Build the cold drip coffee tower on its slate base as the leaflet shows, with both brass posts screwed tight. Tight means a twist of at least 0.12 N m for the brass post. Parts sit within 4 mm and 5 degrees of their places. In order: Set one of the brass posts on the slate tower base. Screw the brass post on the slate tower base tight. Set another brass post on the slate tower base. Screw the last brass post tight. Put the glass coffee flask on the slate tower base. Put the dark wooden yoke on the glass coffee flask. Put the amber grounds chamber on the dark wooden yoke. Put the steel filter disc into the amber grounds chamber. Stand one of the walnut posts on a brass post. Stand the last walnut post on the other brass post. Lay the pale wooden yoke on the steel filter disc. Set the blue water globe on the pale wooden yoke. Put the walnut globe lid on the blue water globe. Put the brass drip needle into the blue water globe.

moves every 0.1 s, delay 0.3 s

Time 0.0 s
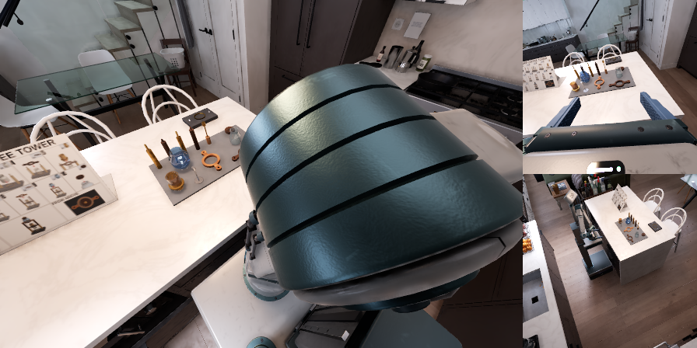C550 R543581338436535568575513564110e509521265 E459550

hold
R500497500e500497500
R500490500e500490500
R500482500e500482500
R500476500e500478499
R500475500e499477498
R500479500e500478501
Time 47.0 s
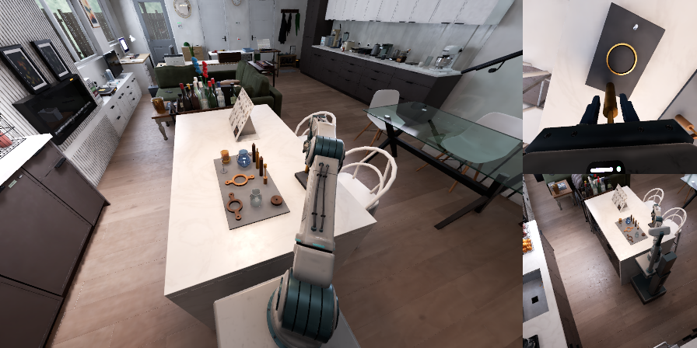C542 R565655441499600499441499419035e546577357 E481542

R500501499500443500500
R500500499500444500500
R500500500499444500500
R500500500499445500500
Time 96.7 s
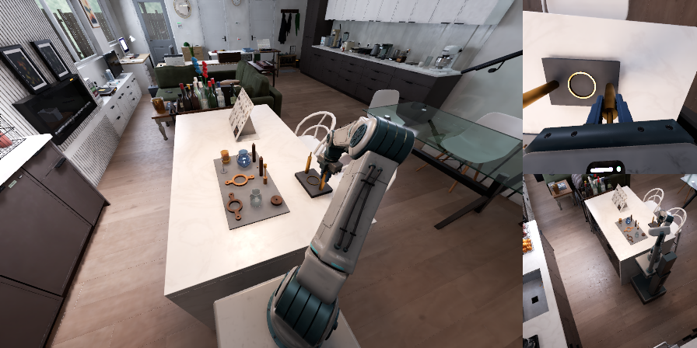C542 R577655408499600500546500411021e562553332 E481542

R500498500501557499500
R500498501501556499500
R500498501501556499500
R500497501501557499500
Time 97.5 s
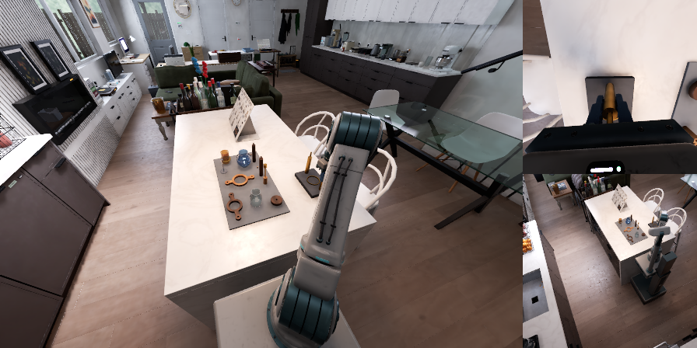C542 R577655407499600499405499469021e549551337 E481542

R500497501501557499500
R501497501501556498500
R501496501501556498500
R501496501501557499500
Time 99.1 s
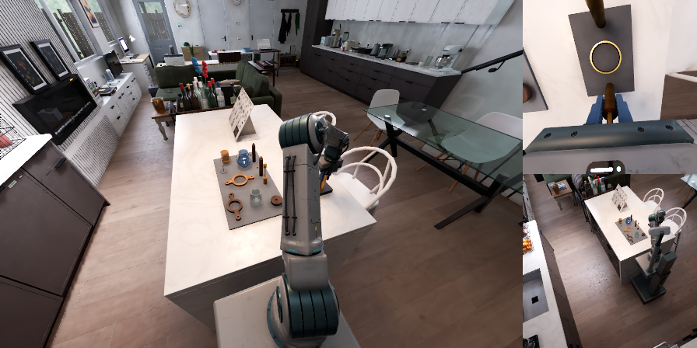C542 R577656407499600500596501529021e523558349 E481542

R500496499501514500515
R499496500501506500514
hold
hold
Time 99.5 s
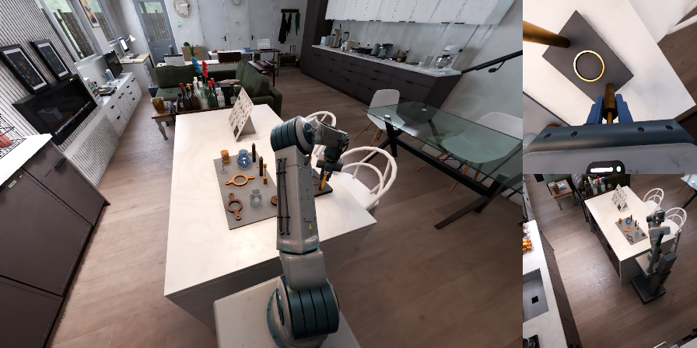C542 R577656407500600500593500464021e519561351 E481542

hold
hold
R500500499
hold
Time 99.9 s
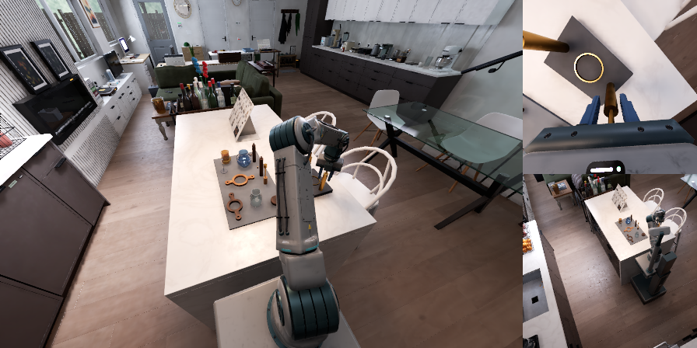C542 R577655408500600500591500459035e519561351 E481542

hold
R500500500499477500500
R500500500499454499500
R501500500500443499500
R501500499500443500500
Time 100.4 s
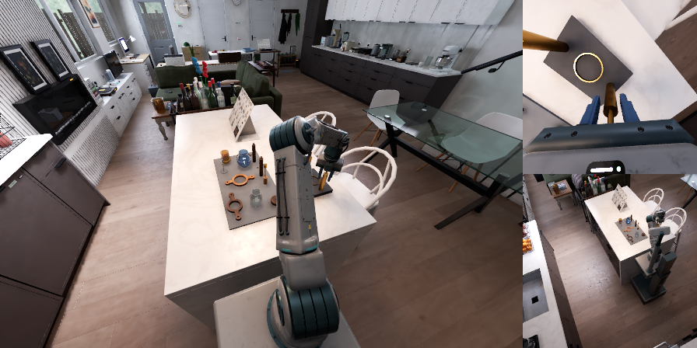C542 R577655407500600500592500461035e519561351 E481542

R500500500500443500500
R501499500500443500500
R500499500499443499500
R500499500499443499500
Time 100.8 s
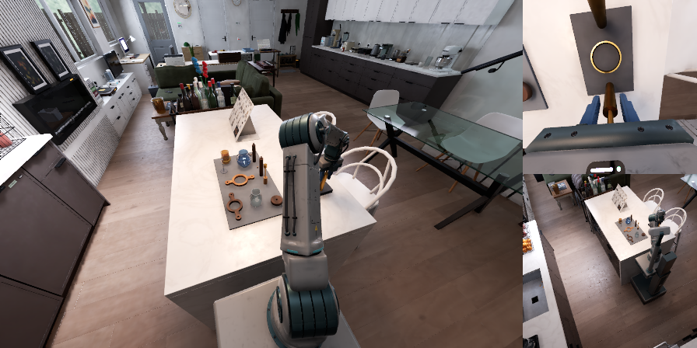C542 R577655407500600500592500540035e524557348 E481542

R500500500499443500500
R501500500500443500500
R501500500500443500500
R500500500499443500500
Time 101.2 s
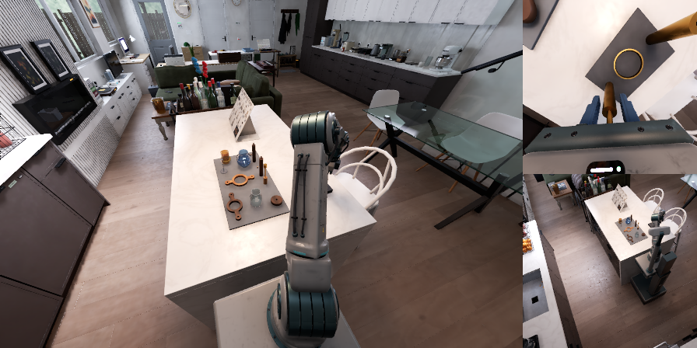C542 R577655408500600500533500594035e531554345 E481542

R500500500499443500500
R500500500499443500500
R500500499500443500500
R500500500500443500500
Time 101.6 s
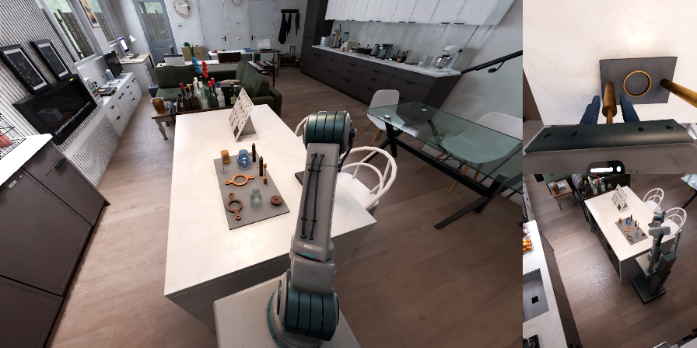C542 R577655408500600500463500593035e537552342 E481542

R500500500499443499500
R500500500499443499500
R499500500499443500500
R500501500499443500500
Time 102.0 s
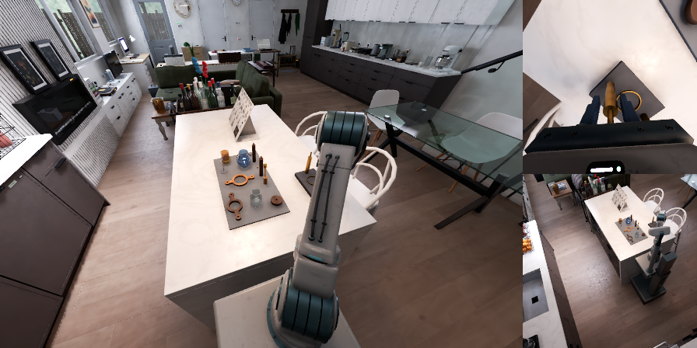C542 R577655408500600500403500526035e544551339 E481542

R500501500499443500500
R500500500499443500500
R500500500499443500500
R500500500500443500500
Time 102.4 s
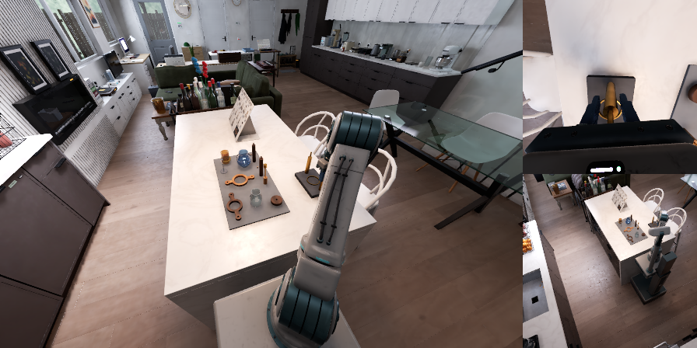C542 R577655408500600500410500456035e550551337 E481542

R500501500500443500500
R500500500499443500500
R500500500499443500500
R500500500499443500500
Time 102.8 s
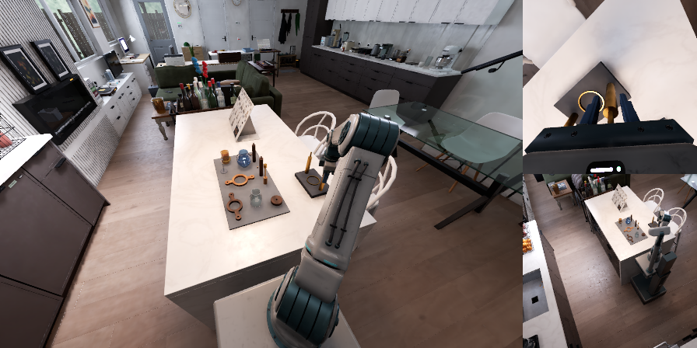C542 R577655408500600500482500402035e556551334 E481542

R500501499499443500500
R500501500499444500500e520508493
R500500500500452500500
R500500500500462500500
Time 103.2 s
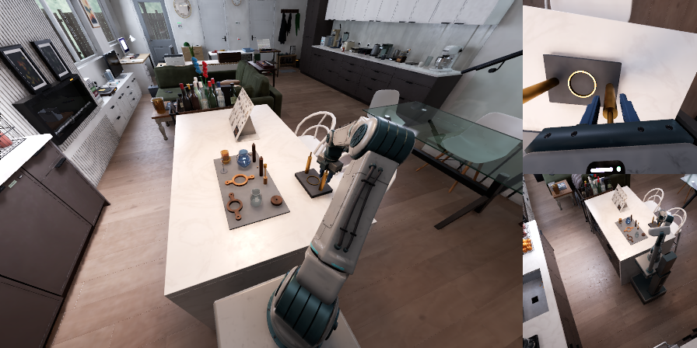C542 R577655408500600500560500420035e563553332 E481542

R499500500500478500500
hold
hold
R500500500500500500464
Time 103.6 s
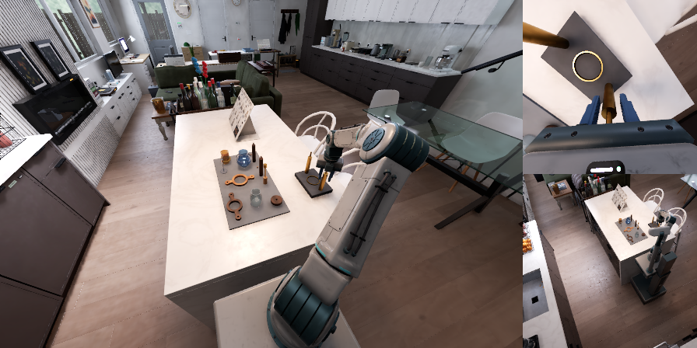C542 R577655408500600500596500471035e570555329 E481542

R500500500
hold
R501500499499501500500
R501500499499504499500
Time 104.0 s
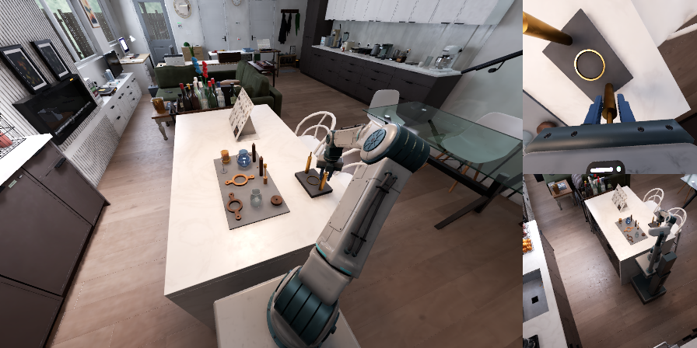C542 R577655408500600501597500474022e570556329 E481542

R501500499500523499500
R501500500500543499500
R500499500500555499500
R500499500500557499500
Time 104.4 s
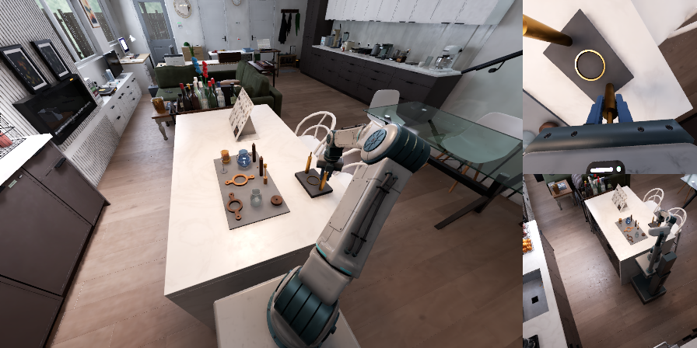C542 R577655408499600501595501469021e571556329 E481542

R500499500501557499500
R500499500501556499500
R500499500501556499500
R500498500501557499500
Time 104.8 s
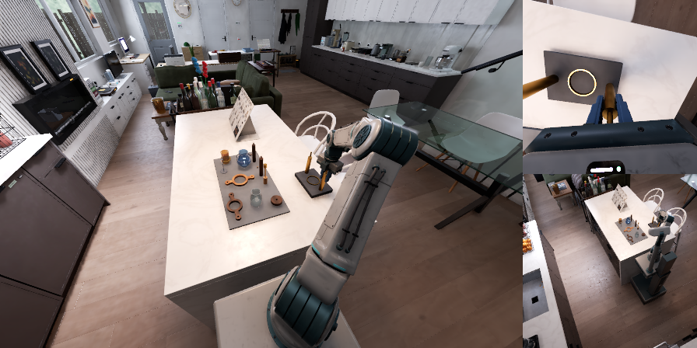C542 R577655408499600500546500411021e565553331 E481542

R500498501501557499500
R500498501501557499500
R500498501501556499500
R500498501501556499500
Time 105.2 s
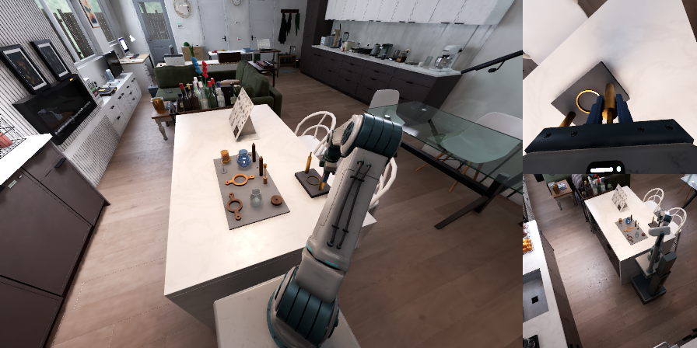C542 R577655407499600500467499406021e558552334 E481542

R500498502501557499500
R501497502501557499500
R501497502502557499500
R501497502501556499500
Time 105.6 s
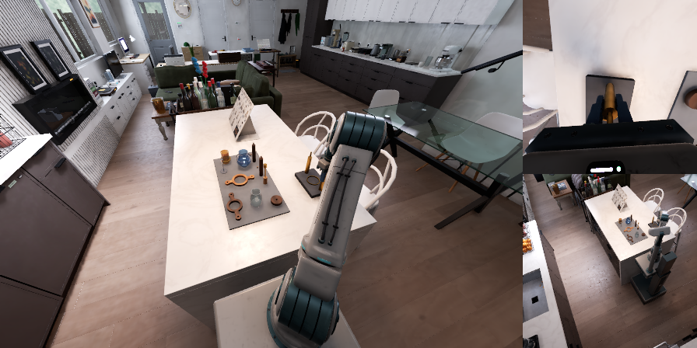C542 R577655407499600499409499459021e551551336 E481542

R501497502501556499500
R501497502501557499500
R500497502501557499500
R500496501501557499500
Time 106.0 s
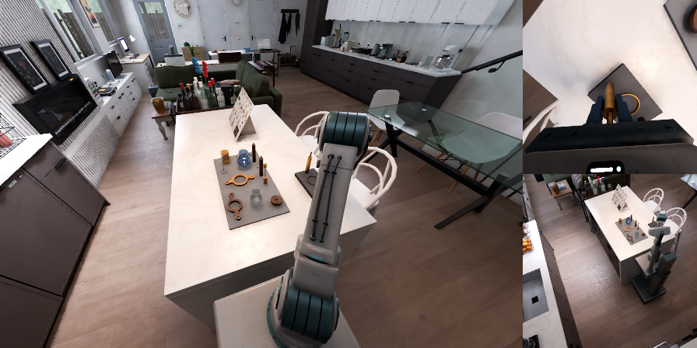C542 R577655407499600499408499538021e545551339 E481542

R501496501501556499500
R501496501501556499500
R501496501501557499500
R501496500501557499500
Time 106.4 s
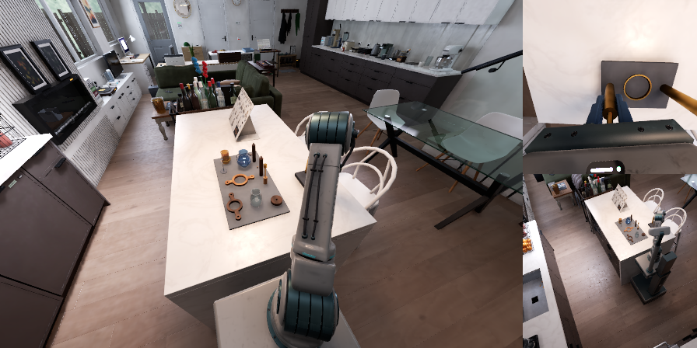C542 R577656407499600499465500594021e538552342 E481542

R500496500501557499500
R500496500500556499500
R500496500500556499500
R500496499500557499500
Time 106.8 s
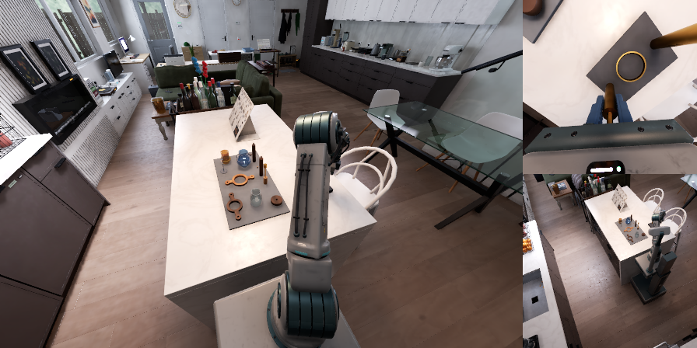C542 R577656407499600500544501590021e532554344 E481542

R500496499500557499500
R499496499500555500500
R499495499500548500500
R500496499501539500500
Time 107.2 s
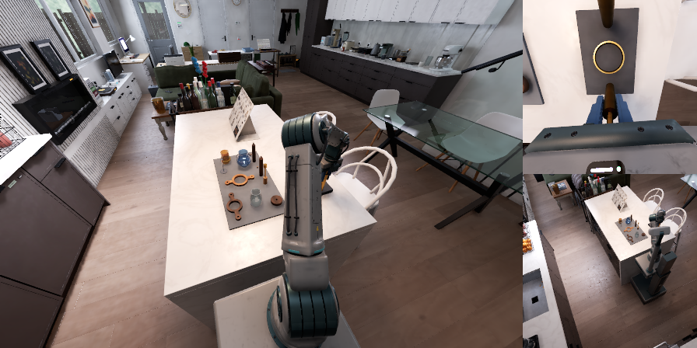C542 R577656407499600500596501529021e526557348 E481542

R500496500501526500500
R501496499500516500500
hold
hold
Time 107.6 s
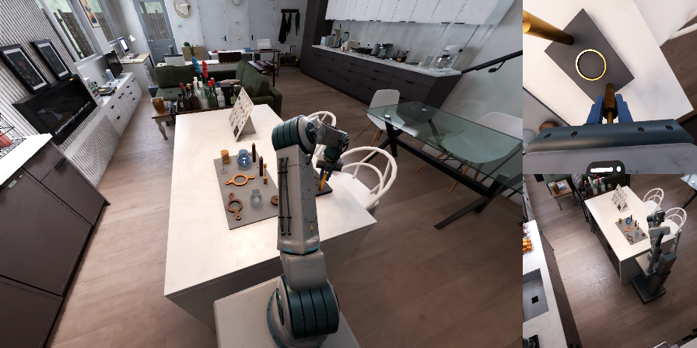C542 R577655407499600501595501468021e520560350 E481542

R501497499500501500500
hold
R501497499500501500522
hold
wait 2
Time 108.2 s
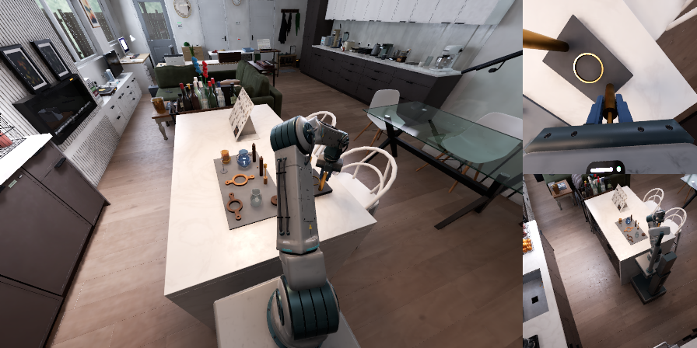C542 R577655407500600500592500460021e519561351 E481542

R499501500
hold
hold
R500484499
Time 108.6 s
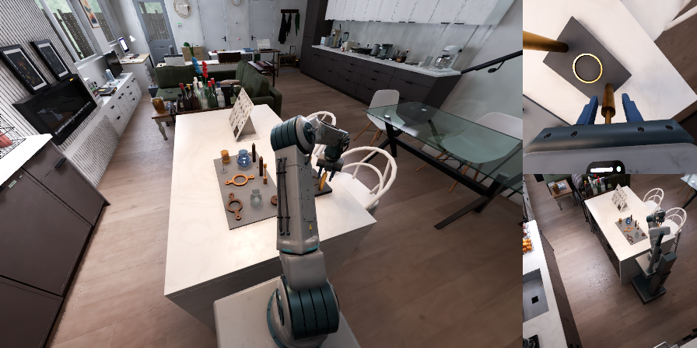C542 R578655408500600501591500459043e519560351 E481542

R499468499
R498456499
R494457498499497500505
R486466496499483500500
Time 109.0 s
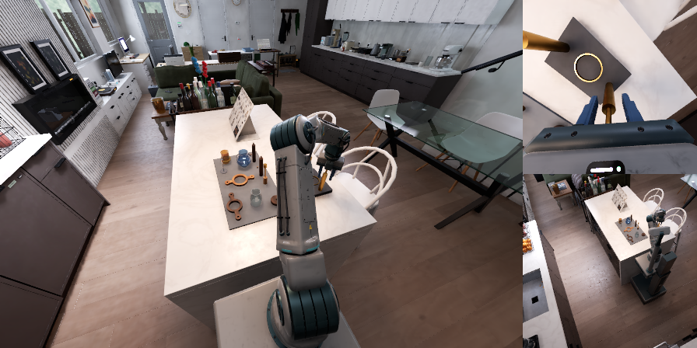C542 R578651407500600500591500459043e519559350 E481542

R475479493498468500504
R461493489498462500500
R453502488498461500503
R457506489498457500500
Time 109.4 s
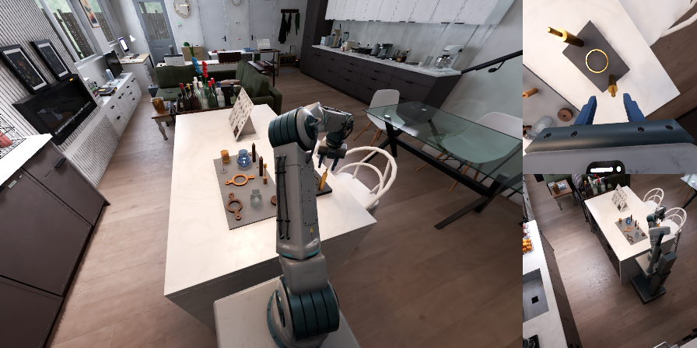C542 R573635406500600500597500474052e518552344 E481542

R468505491497453499503
R473505492497450499500
R472505493498449499504
R469505492498450498500
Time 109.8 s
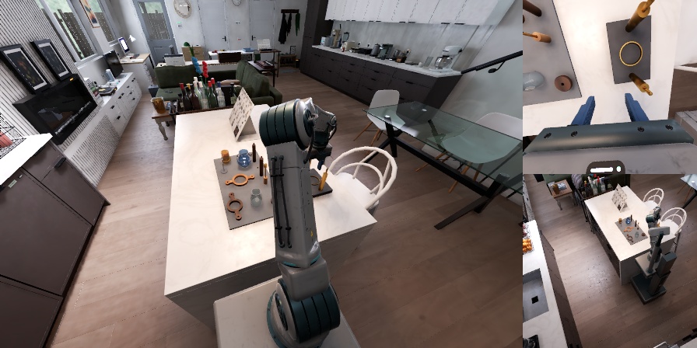C542 R556635402501600497594500534058e512544335 E481542

R467506492499450498500
R465507492499449498500
R464507491499449498506
R463507491500450497500
